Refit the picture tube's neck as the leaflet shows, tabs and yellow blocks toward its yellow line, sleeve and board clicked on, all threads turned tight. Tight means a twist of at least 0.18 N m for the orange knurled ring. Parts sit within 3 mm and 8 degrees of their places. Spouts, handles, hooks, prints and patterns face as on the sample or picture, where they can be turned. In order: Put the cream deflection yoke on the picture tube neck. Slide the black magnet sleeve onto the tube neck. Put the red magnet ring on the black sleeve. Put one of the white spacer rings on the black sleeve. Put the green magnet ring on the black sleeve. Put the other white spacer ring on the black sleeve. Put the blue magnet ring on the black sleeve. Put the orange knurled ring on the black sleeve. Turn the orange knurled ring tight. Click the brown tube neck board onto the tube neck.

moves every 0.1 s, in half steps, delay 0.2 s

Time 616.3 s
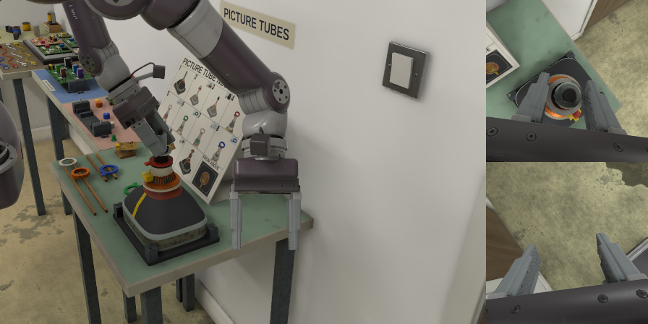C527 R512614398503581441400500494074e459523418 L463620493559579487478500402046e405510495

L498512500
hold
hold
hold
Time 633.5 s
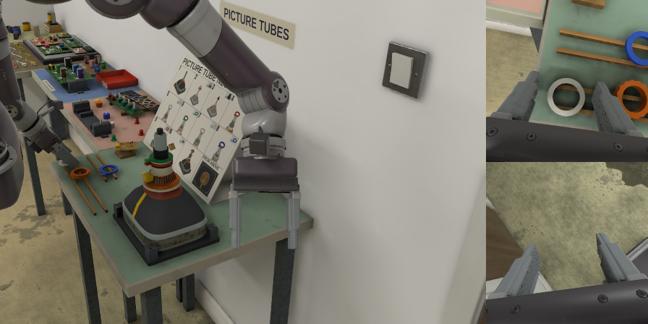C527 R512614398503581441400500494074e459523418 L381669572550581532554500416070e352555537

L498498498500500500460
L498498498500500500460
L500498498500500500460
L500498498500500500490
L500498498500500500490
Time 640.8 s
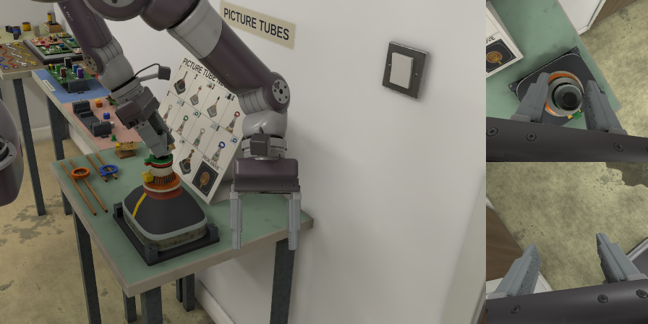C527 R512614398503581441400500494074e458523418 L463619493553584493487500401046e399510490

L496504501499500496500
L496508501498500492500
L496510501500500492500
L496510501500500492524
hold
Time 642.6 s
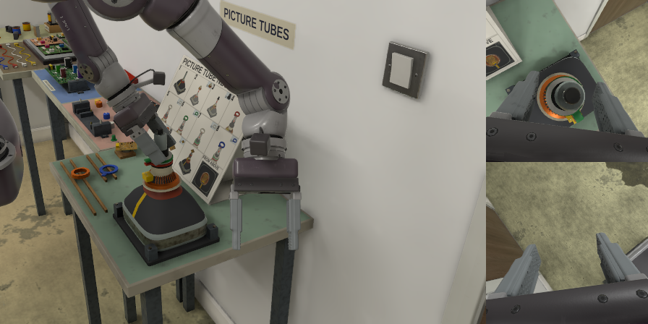C527 R512614398503581441400500494074e458523418 L463622493558581492487500401070e395513490

L423490523500486510500
L427512542501484512500
L437534560501484512500
L446548573500482510500
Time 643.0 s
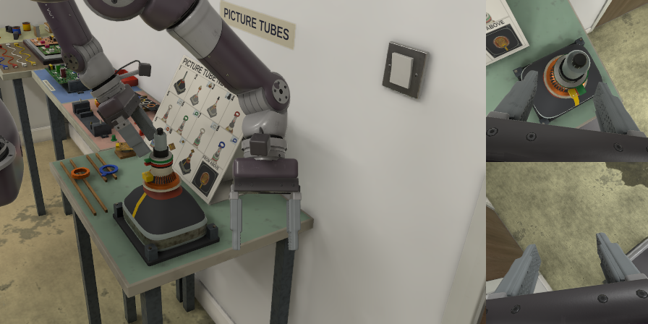C527 R512614398503581441400500494074e459523418 L450619497554584497496500400073e388509491

L449556576502480510500
L450556580501480506500
L450554580500480502500
L450554580502478498500
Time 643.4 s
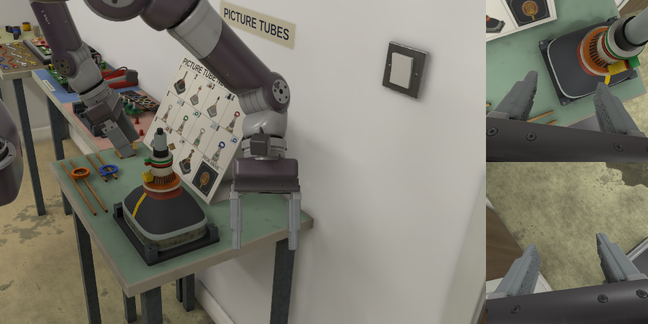C527 R512614398503581441400499494074e458523418 L439630513548588504509500400073e388516500

L452554580503478495500e486552550
L454552579504480491500e491554561
L456552581506482489500
L454554581506482489500
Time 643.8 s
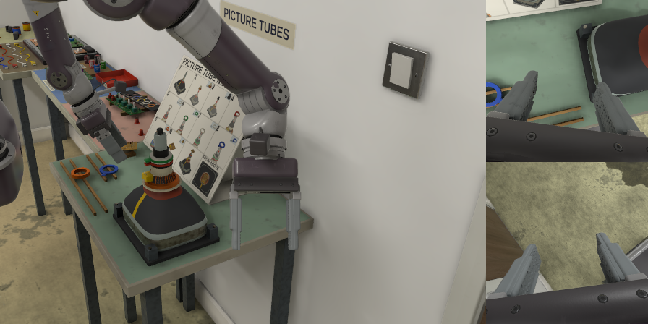C527 R512614398503581441400500494074e458524418 L428642530549587511524499403073e386527512

L454552581506482489500
L454552579507484486500
L457550575507486486500
L466540559506488491500
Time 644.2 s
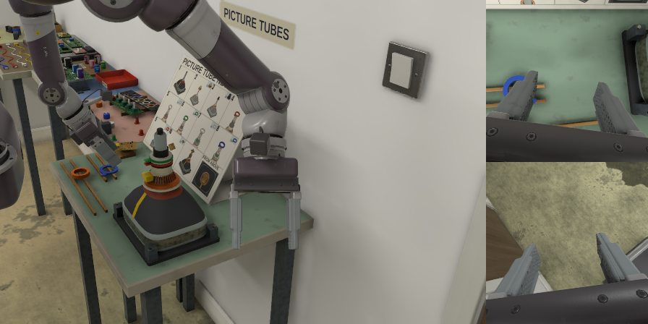C527 R512614398503581441400500494074e458524418 L419653548554581520536499407073e378541525

L474528542505490493500
L487512523
hold
hold
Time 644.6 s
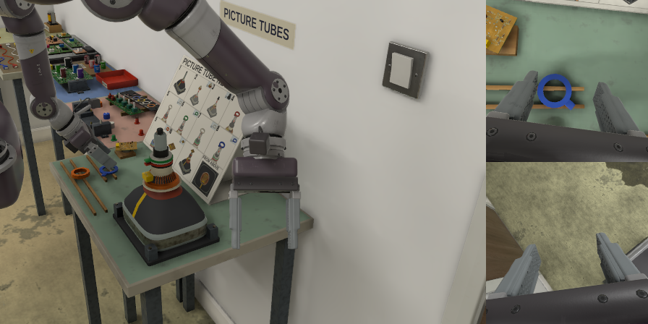C527 R512614398503581441400500494074e458524418 L412662560558577527543499410073e373550531

hold
hold
hold
hold
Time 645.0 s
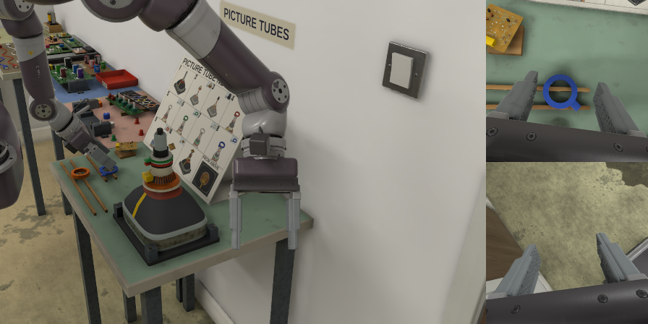C527 R512614398503581441400500494074e458524418 L412662560558577527543500410073e373550531

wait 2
L501510504
L504520509502498500500
L504524509
L506522507
L503516503
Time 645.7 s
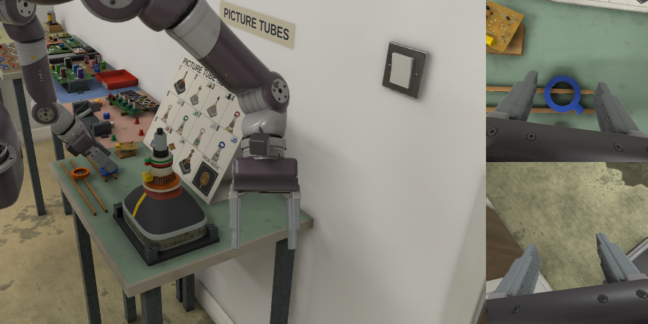C527 R512614398503581441400500494074e458524418 L413665562558576528544500410073e374554531

L500508500
hold
hold
hold
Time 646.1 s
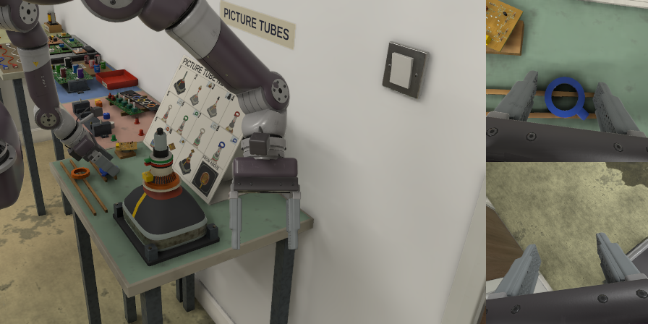C527 R512614398503581441400500494074e458524418 L414668562558576529544500410074e374556532

L500500500498500500460
L500500500498500500460
L500500498500500500460
L499500496500500500490
L499500496500500498490
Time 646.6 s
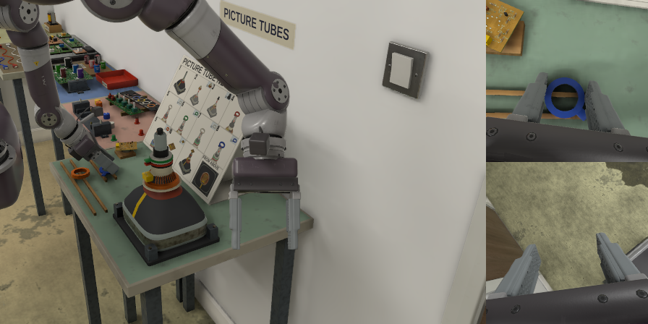C527 R512614398503581441400500494074e458524418 L414668563558577528544500410049e374556532

L500500498500500498490
hold
hold
hold
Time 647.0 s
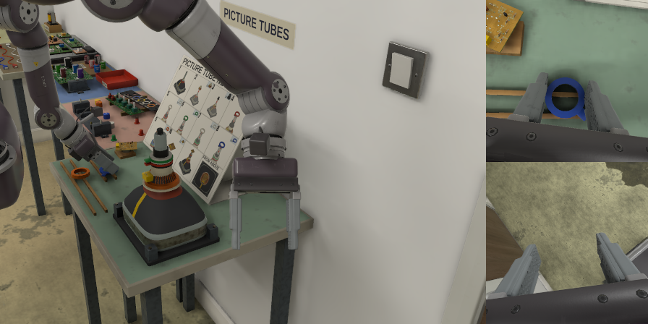C527 R512614398503581441400500494074e458524418 L414668562558576528544500410049e374556532

hold
L499482496500504500500
L504462491500510500500
L517442476500516500500
L530430457500520498500
L539428443500522498500
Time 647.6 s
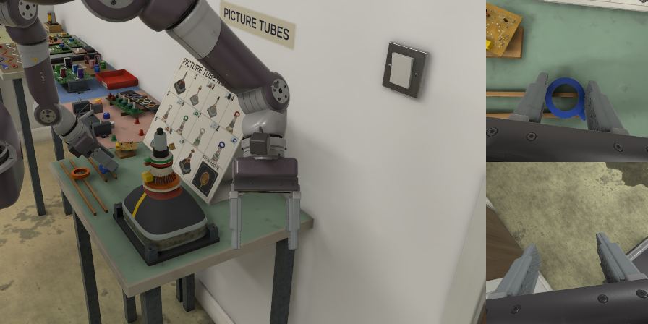C527 R512614398503581441400500494074e458524418 L415662561559577526540500408049e375549531

L546430437500524498500
L547432435498524500500
L547432433498524500500
L545434431498524498500
